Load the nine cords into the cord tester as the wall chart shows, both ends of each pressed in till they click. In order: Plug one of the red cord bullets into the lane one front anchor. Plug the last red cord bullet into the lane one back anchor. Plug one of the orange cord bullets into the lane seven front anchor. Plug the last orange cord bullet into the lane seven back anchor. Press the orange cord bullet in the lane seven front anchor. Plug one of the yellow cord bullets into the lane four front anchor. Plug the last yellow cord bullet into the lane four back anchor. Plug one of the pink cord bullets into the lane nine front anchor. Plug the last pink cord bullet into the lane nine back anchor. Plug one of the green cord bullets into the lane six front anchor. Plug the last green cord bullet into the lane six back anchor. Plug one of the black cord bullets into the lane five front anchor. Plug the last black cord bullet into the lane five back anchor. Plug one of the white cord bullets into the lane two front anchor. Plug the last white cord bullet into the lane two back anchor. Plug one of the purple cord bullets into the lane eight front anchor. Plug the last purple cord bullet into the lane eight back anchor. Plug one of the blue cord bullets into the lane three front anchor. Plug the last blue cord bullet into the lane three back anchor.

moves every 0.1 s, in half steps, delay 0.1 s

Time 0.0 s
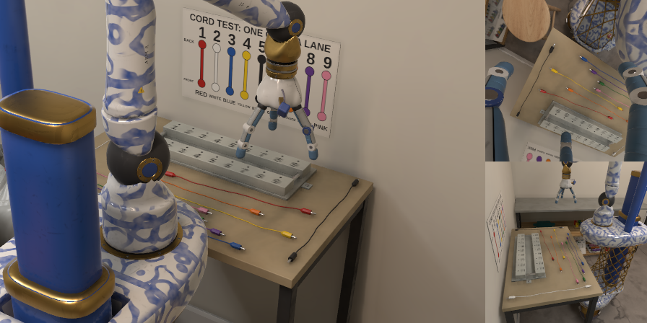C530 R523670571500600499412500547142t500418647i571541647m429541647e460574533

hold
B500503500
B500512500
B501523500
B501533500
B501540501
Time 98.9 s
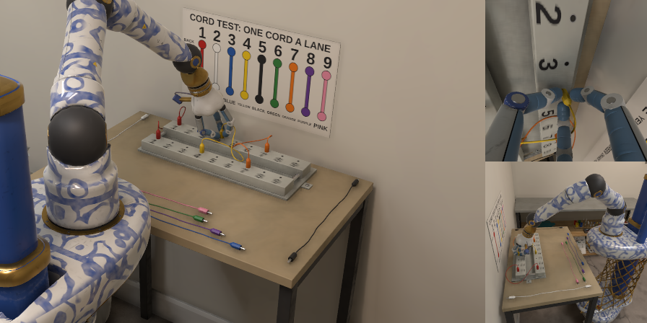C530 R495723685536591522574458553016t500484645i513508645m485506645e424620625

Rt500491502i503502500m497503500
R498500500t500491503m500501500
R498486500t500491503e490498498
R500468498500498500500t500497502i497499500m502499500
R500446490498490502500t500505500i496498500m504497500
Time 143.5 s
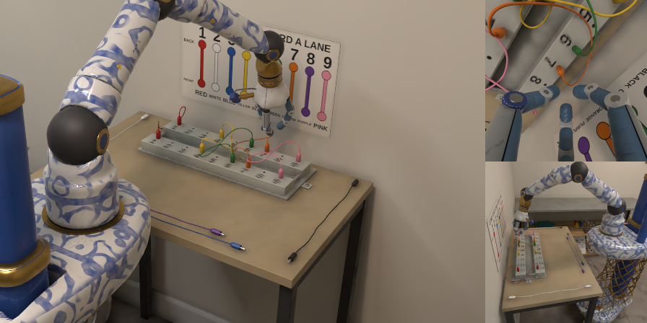C530 R529709666512596525539472588021t500482646i516510646m484509646e458613616

R535504481488574508500
R535504477492574510500
R533504475494574510500
R531502471494574512500e530546507
R527504467496574514500e536542501
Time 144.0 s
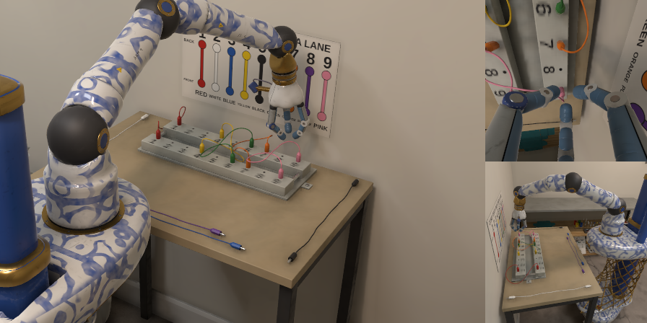C530 R539710660514599505588485544021t500482646i516510646m484509646e460625621

R523504461498572514500e538530495
R520502455500572514500
R520502453502574514500
R520504453504574514500
R522504453506572514500
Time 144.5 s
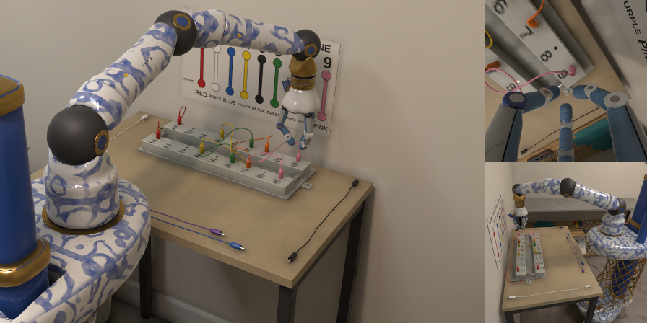C530 R545710649502600498597498477021t500482646i516510646m484509646e470632620

R523502459506572512500
R529502467508574512500
R535504475510574510500e533512479
R541504485512572508500e531516481
R546502492512572506500
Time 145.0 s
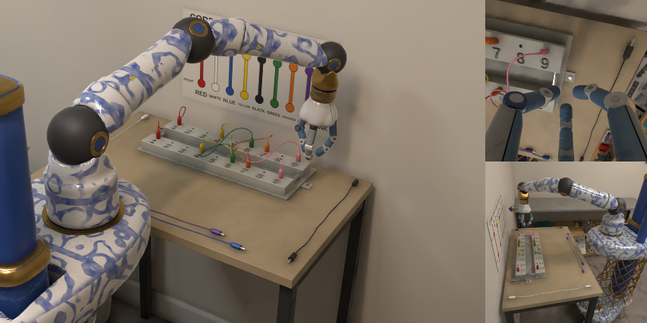C530 R552711640492599508560511421021t500482646i516510646m484509646e480634614

R552504500514572504500
R556504506514572502500
R558504510514572500500
R560508508516572497500
R558516502516570495500
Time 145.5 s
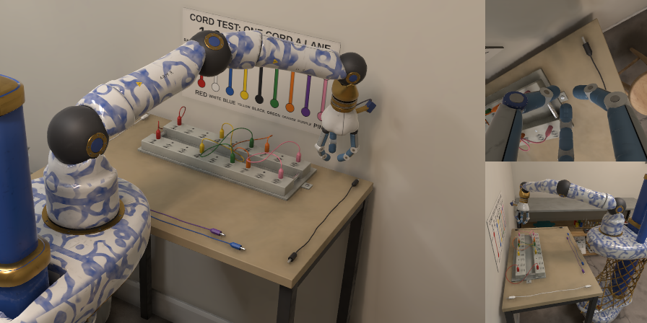C530 R566712640500597522497522403021t500482646i516510646m484509646e488638608

R550526498512566494500e498520508
R536538499510556494500
R522544503508544494500
R512540508504524494500
R508532510500508496500
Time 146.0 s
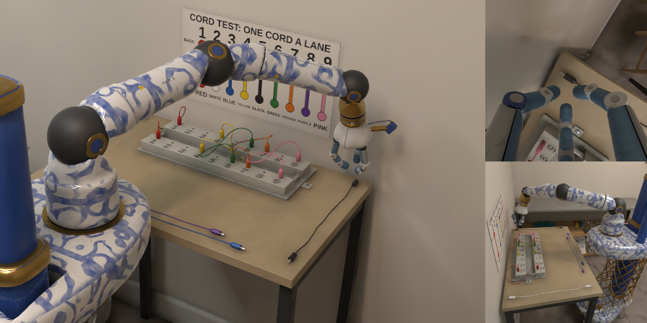C530 R578720641518594528447533422021t500482646i516510646m484509646e489644609

R504516508
hold
hold
R500500500
R500504500502498500500t500501500i498499500m502499500
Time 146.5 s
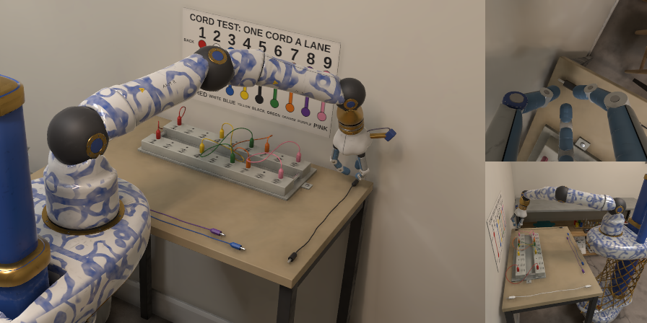C530 R580724642520594527445534424021t500482646i516510646m484509646e489646609

R504518496502488498500t500503499i496497499m504498499
R506532494504478498500
R504532496504482498500t500499501i501500501m499501501
R502524498
R498518500
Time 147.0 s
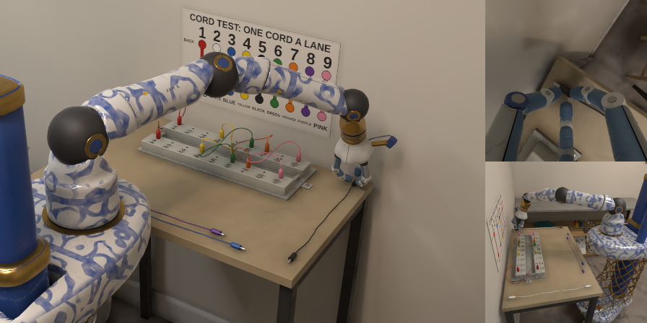C530 R580730642518593531454536419015t500484646i513507645m487508645e492649607

R500512500t500499500
R502506502
R504506506t500499500m499501501
R504506508508500496500t500499500i501501501
R504508508516500491500t500502500i499500501m501499501
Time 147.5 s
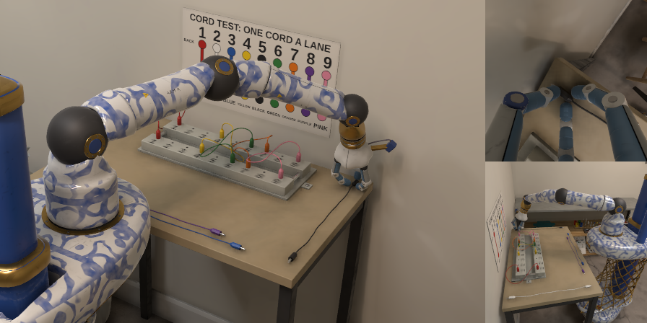C530 R581732642518593532455537419018t500482646i515508646m486508646e493651606

R502510506518500489500t500501500i497498501m503498501e492488508
R502510506518500491500t500499500
R502508508512500494500t500502499i500501500m501501500
R504506506t500505498i496500498m503500498
R502506506
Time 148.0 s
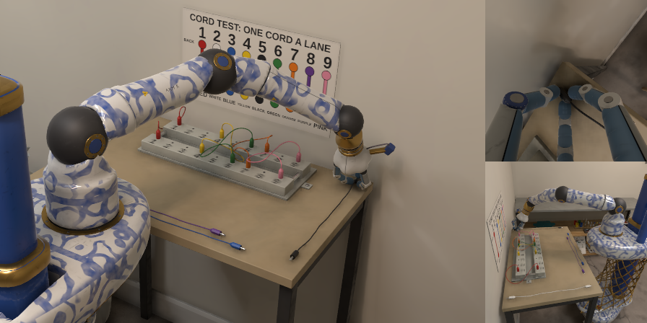C530 R582733643525586544458551425013t500482647i512505646m488505646e491647607

R500504504i497500499
R500496504
R500486502
R500476500t500502499i496499498m504499498
R500466500
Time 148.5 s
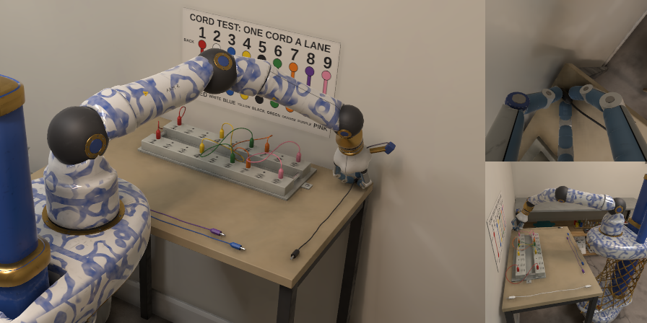C530 R582732644525586544458551425012t500486645i513506646m488506645e491647607

R500460500
R500460500
R500472500
Rt500500501i495499498
hold
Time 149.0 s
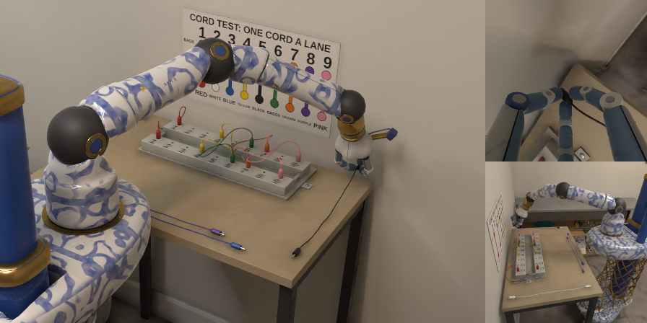C530 R582723644525586544459551425011t500486645i512506645m488506645e490641607

Ri495500498
Rt500501499
Ri495499498m505499499
R498486500500498500500t500507496i488495493m512495494
R496468500498494502500t500513493i480490487m520490487
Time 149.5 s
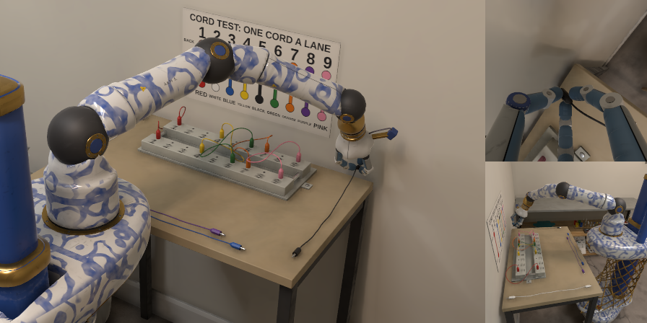C530 R582723644525586544458551425011t500486645i512506645m488506645e490641607

R476458503492484504500t500516491i476488483m524488483
R452458506486472504500t500513492i476489483e478474513
R428466511480458505500t500513493m523490484e469474521
R414480513474446505500t500512493e463478523
R410488511472442503500m524490483e461482527
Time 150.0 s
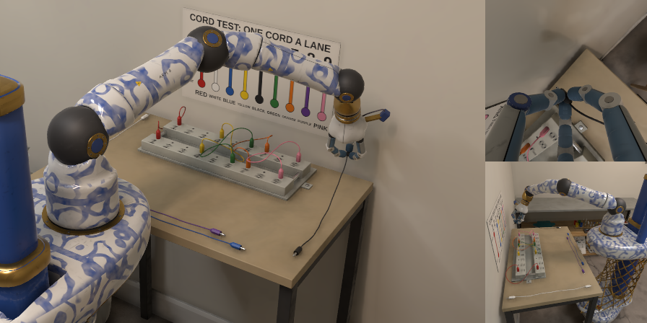C530 R572713645514590540474543413006t500490643i511505644m490505644e486635609

R410492509470440499500i476490483
R412494509468436497500
R416494507468436493500
R420494511472436489500
R423494517472436487500t500511494i475491483m524491483
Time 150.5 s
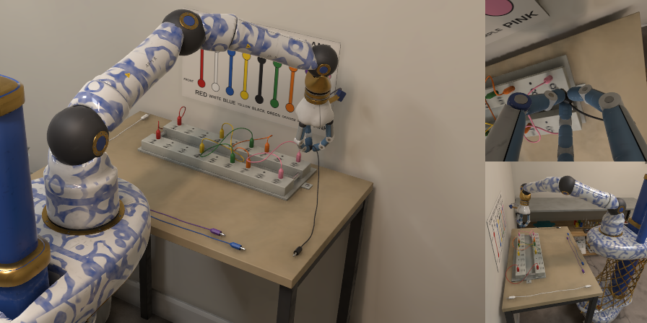C530 R549711647500598518527517405006t500490643i511505644m490505644e472629618

R425496519473438483500e413488535
R425496519475436481500
R423494517479436477500
R422494515481438475500
R418496513485438473500i474492483
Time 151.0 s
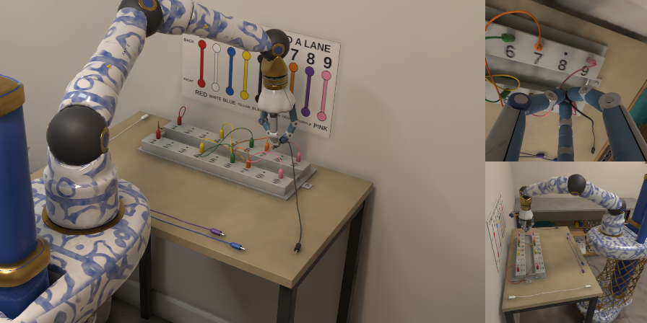C530 R529710651513599499576490436006t500490644i511505644m490505644e448623625

R414496511487438472500m525491483
R412494509491440472500e389462476
R414494509495444472500i474492482
R418502509497450476500
R424510507499456480500t500510495
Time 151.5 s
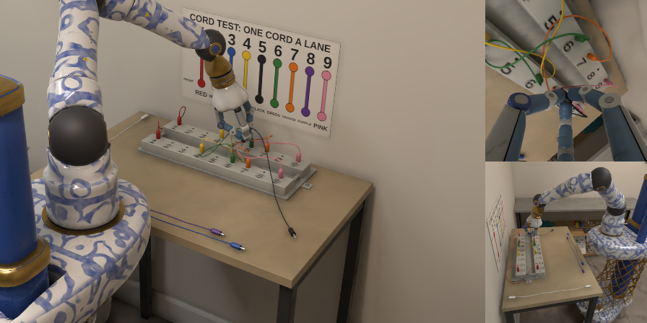C530 R508708654538592506592463486006t500490643i511505644m490505644e419612620

R444526506501466484500
R466540503502476488500i473492482
R484540503502486494500m526491482
R494530500500494498500
R496518502500498500500m525492483
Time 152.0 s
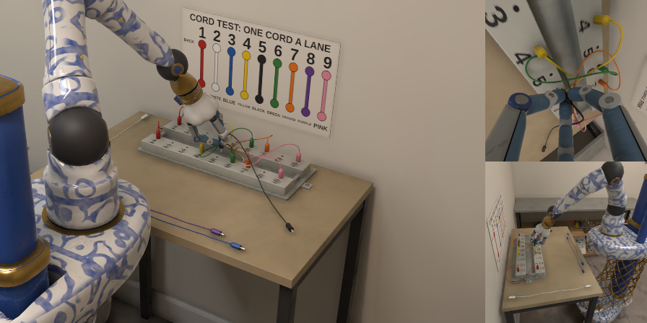C530 R495715656547586518586451512006t500490644i511505644m490505644e414606614

R492508506t500509495i473492481
R490500508
R490496508
hold
Ri472492481
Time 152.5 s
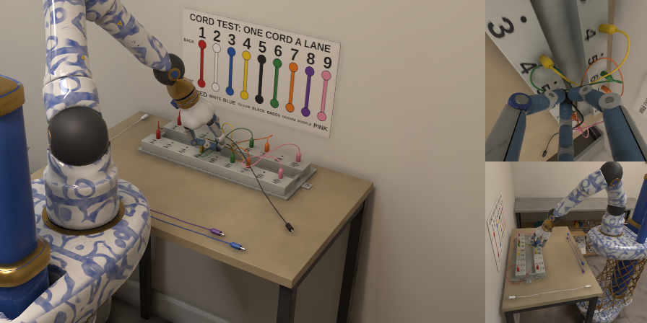C530 R493717657547586519586451513006t500490644i511505644m490505644e413607615

hold
Rt500508496
hold
R500506498508496498500
R500512494516490497500i472492480m526492482
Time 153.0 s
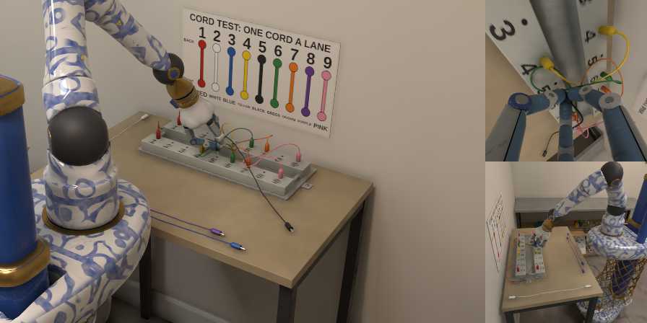C530 R493717657547586519586451513006t500490644i511505644m490505644e413607615

R500504496516492497500t500515491i477488484m523488484
R500498502510496498500
R496506504
R500512500
R502510500
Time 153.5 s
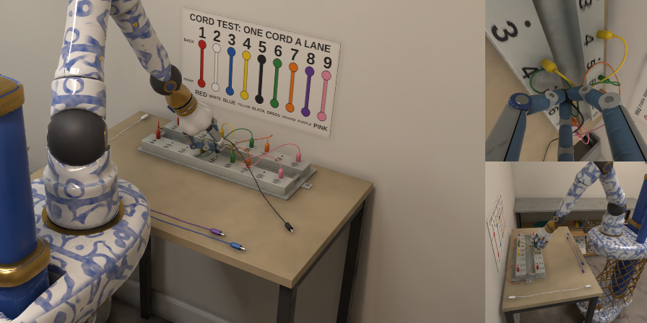C530 R492719657548583529584447512006t500490644i511505644m490505644e430598609

hold
hold
R500506500
R500510500m522488484
Rt500509495i482491489m517491489
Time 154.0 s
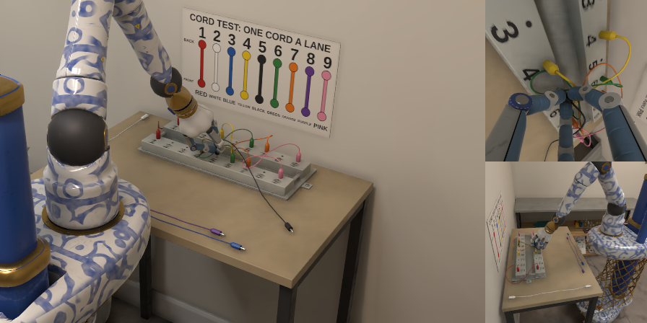C530 R492721657547583530584448512006t500491643i511505645m490506644e432599610

R502502498498500502500t500500501i493498497m505497497
R502502498490500508500t500494503i501503501m497502501
R504502502482502515500t500493503i502503502m496503502
R502502508479502517500t500493503i502503502
R504498508479502517500
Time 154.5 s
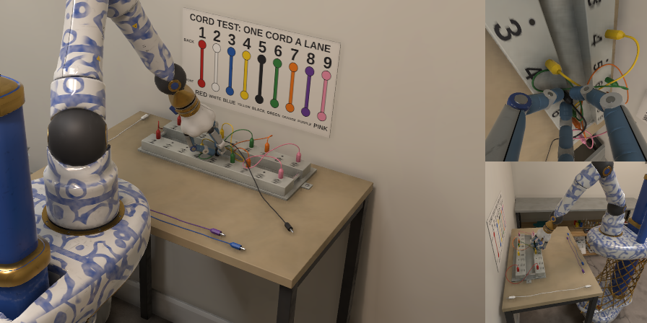C530 R493722657542587524587454515013t500486646i513507646m487507645e425602613

R504496504477502517500t500499500
R504498504479502515500i500500499
R502498502486502508500
Rt500501500i500499500
hold
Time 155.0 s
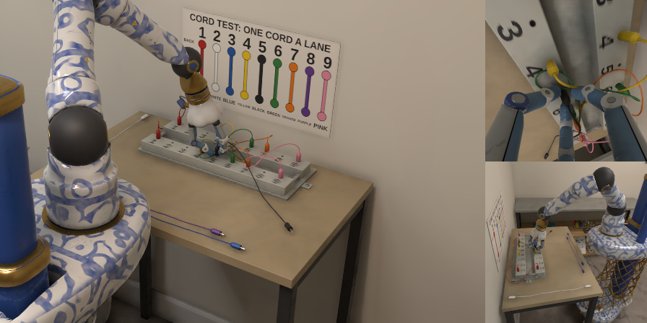C530 R493721658531595506593469520017t500483647i514509646m486508646e418613620

Rt500502500i499499500m502499500
Rt500505500i495497500m504497500
Rt500505500
Rt500505500i495497500m504497500
Rt500502499i498499499m502499499
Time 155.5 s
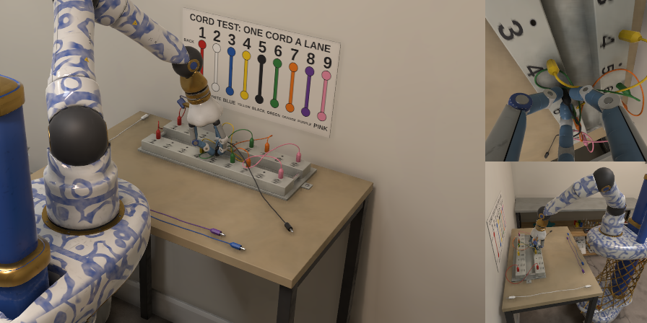C530 R493721658531595506593469520011t500487647i511506647m488507647e418613620

Rt500510495i488493493m513493493
Rt500518490i478487485m522487485
Rt500523486i472484479m528484479
R502500500t500522487
Ri474485480
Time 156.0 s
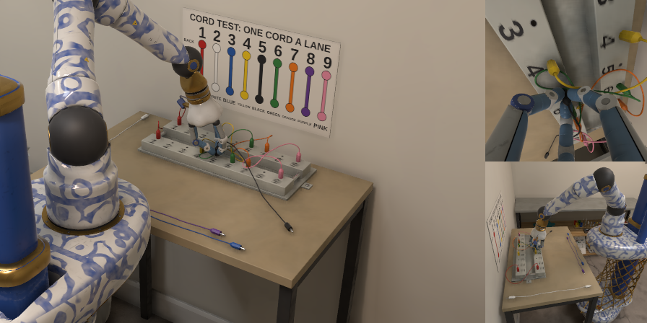C530 R493721658530595506593469520006t500489646i509505646m490506647e418613620

hold
hold
R500506502498502496500
R498512502498502494500
R498518500
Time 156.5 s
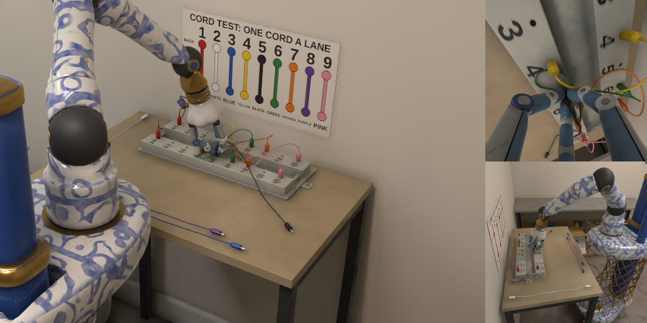C530 R493721658531595505593468520006t500489646i509505646m490506646e417614621

R500522500498500498500e492520510
R502520500
hold
hold
R500506500500500500500t500519489i475485481m525484481
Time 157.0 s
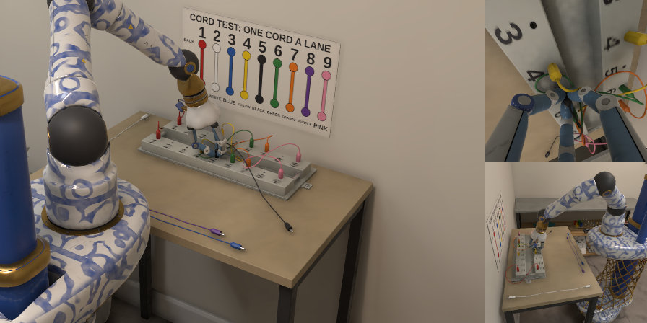C530 R493723658533594504592467520006t500490646i509506646m490507646e415616622

R500500500t500512494i484490489m517489489
Rt500497499i500500497m501498497
Rt500487501i511506500m490505500
Rt500486500i512507500m489505500
R500500500t500486501i512507501m489506500
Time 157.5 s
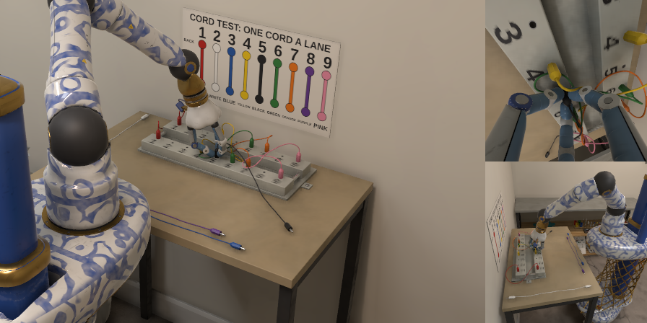C530 R493723658533594504592467520011t500487645i512507645m488508646e415616622

Rt500487502i505503501m495502501
R498498500t500489503m499500501
R498486500t500495502i499499500m502499500
R500470498500498500500t500499502
R506450492500494502500
